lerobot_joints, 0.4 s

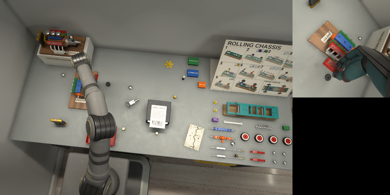R joints 12 44 43 76 -26 65 -54, 525 123 128, -1 -51 -86, 12 85 -50, 12, tips 12 25 105, 17 49 106, 3 51 105. Torso joints 520. Base. Camera 136 -186 1153, 31 3 -95, 11 -99 0
{"j1.pos": 12.3, "j2.pos": 43.8, "j3.pos": 42.8, "j4.pos": 75.6, "j5.pos": -25.9, "j6.pos": 65.4, "j7.pos": -53.6, "grip.pos": 15, "thumb_x.pos": 12.0, "thumb_y.pos": 25.1, "thumb_z.pos": 104.7, "index_x.pos": 16.9, "index_y.pos": 49.0, "index_z.pos": 106.0, "middle_x.pos": 3.3, "middle_y.pos": 50.8, "middle_z.pos": 105.0, "t1.pos": 520.2, "forward.pos": 0.0, "left.pos": 0.0, "turn_left.pos": 0.0}

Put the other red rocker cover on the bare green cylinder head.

{"j1.pos": -14.2, "j2.pos": 56.0, "j3.pos": 36.4, "j4.pos": 52.3, "j5.pos": -34.4, "j6.pos": 79.5, "j7.pos": -42.7, "grip.pos": 1, "thumb_x.pos": 13.7, "thumb_y.pos": 41.5, "thumb_z.pos": 99.9, "index_x.pos": 16.9, "index_y.pos": 37.3, "index_z.pos": 102.1, "middle_x.pos": 3.5, "middle_y.pos": 46.8, "middle_z.pos": 103.5, "t1.pos": 520.2, "forward.pos": 0.0, "left.pos": 0.2, "turn_left.pos": 0.0}
